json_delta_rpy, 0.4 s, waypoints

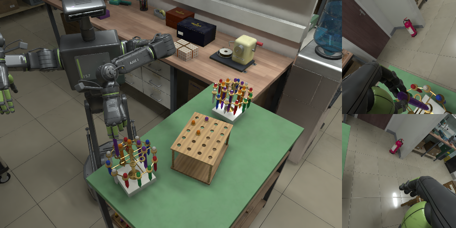R 398 -299 414, -1 1 -100, 100 0 -1, 96, tips 15 -12 123, 21 106 124, 4 106 125, -13 107 122, -28 104 102. L 578 48 327, 1 0 -100, -100 0 -1, 10, tips 14 -34 124, 23 -60 125, 6 -58 125, -10 -42 59, -21 -41 53. Base. Camera 1297 84 1067, -71 18 -68, 25 97 0

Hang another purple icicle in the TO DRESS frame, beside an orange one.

{"right": {"position": {"x": -0.3, "y": -0.3, "z": 0.0}, "rotation": {"roll": -0.1, "pitch": 0.0, "yaw": 0.0}}, "left": {"position": {"x": -3.7, "y": -1.1, "z": -60.3}, "grip": 0.00, "thumb": {"thumb_x": 1.4, "thumb_y": -5.3, "thumb_z": -1.2}, "index": {"index_x": -0.3, "index_y": 4.3, "index_z": -1.6}, "middle": {"middle_x": 0.0, "middle_y": 0.7, "middle_z": -0.2}, "ring": {"ring_x": -0.1, "ring_y": 0.0, "ring_z": -0.1}, "little": {"little_x": 0.4, "little_y": -0.1, "little_z": -0.1}}, "base": {"forward": 0.1, "left": 0.0, "turn_left": 0.0}}
